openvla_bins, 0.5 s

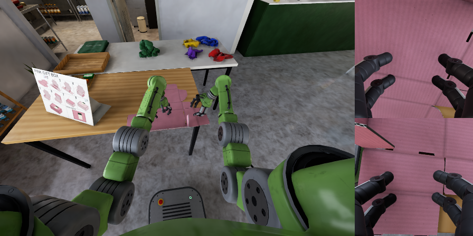R 124 -54 814, -49 52 70, -23 -85 47, 55, tips 18 -36 147, 18 35 147, -18 35 147, -18 -35 146. L -105 -35 800, -1 53 85, -95 27 -18, 64, tips 18 42 147, 18 -38 147, -18 -36 146, -18 36 147. Base. Camera 1476, 0 -59 -80

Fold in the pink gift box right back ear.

131 114 126 164 95 95 112 128 128 128 128 128 128 128 128 128 128 128 128 125 135 122 125 90 71 153 128 131 128 128 123 128 128 122 128 128 135 128 128 128 128
